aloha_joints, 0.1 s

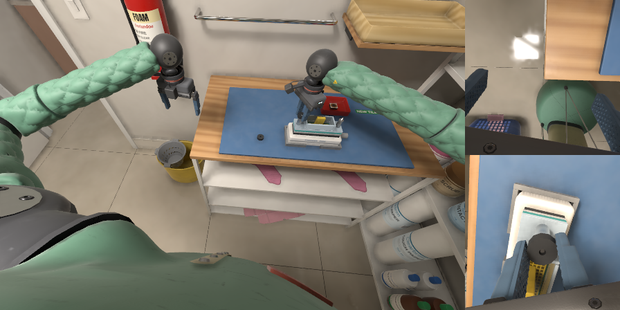R joints 68 34 -76 103 -108 95 118, 755 -71 148, 0 0 -100, 79 61 0, 28. L joints 41 64 -43 125 74 -102 51, 608 360 197, 0 0 -100, 0 -100 0, 110. Torso joints 767. Base. Camera 133 25 695, 54 16 -82, 29 -96 0
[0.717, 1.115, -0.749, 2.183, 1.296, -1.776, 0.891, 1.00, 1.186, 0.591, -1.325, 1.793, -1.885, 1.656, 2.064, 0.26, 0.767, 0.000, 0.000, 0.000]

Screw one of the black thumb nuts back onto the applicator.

[0.717, 1.115, -0.749, 2.183, 1.296, -1.777, 0.891, 1.00, 1.185, 0.591, -1.325, 1.794, -1.885, 1.657, 2.062, 0.39, 0.767, 0.000, 0.000, 0.000]
